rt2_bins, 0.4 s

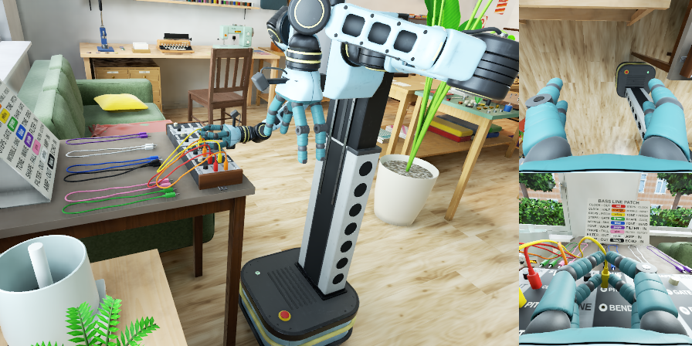R 374 -179 89, 100 0 2, 0 -100 6, 0, tips 19 -7 131, 19 8 131, -19 10 130, -19 -12 130. L 367 363 291, 0 0 -100, 0 -100 0, 112, tips 19 66 131, 19 -66 131, -19 -66 131, -19 66 131. Base. Camera 699 867 525, -42 -79 -46, -90 43 8

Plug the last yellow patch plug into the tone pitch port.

0 130 128 128 128 128 128 255 128 119 134 128 141 138 128 141 137 128 114 137 128 128 128 128 128 128 0 128 128 128 128 128 128 128 128 128 128 128 128 128 128 128
